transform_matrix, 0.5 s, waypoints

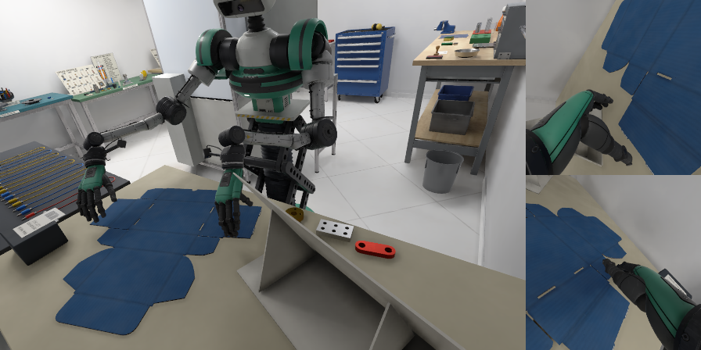R 651 -268 844, 1 17 -99, 86 51 10, 15, tips 67 89 86, 30 115 118, 6 122 125, -19 115 119, -43 99 103. L 550 185 856, -11 28 -95, -99 -2 11, 96, tips 15 12 123, 21 -106 124, 4 -106 125, -12 -107 122, -28 -104 102. Base. Camera 1004 575 1333, -72 -47 -51, -49 87 -11
right matrix: -0.518 0.855 0.010 0.651 0.843 0.509 0.171 -0.268 0.141 0.097 -0.985 0.844; gripper: 0.015; thumb: 0.067 0.089 0.086; index: 0.030 0.115 0.118; middle: 0.006 0.122 0.125; ring: -0.019 0.115 0.119; little: -0.043 0.099 0.103
left matrix: -0.014 -0.993 -0.113 0.550 -0.960 -0.018 0.278 0.185 -0.278 0.113 -0.954 0.856; gripper: 0.096; thumb: 0.015 0.012 0.123; index: 0.021 -0.106 0.124; middle: 0.004 -0.106 0.125; ring: -0.012 -0.107 0.122; little: -0.028 -0.104 0.102
base: 0.000 0.000 0.000

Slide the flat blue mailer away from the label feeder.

right matrix: -0.519 0.855 0.013 0.656 0.843 0.509 0.172 -0.272 0.140 0.100 -0.985 0.829; gripper: 0.017; thumb: 0.069 0.087 0.087; index: 0.030 0.116 0.117; middle: 0.006 0.124 0.124; ring: -0.020 0.116 0.118
left matrix: -0.013 -0.994 -0.113 0.551 -0.961 -0.018 0.277 0.184 -0.277 0.112 -0.954 0.832
base: 0.000 0.000 -0.001
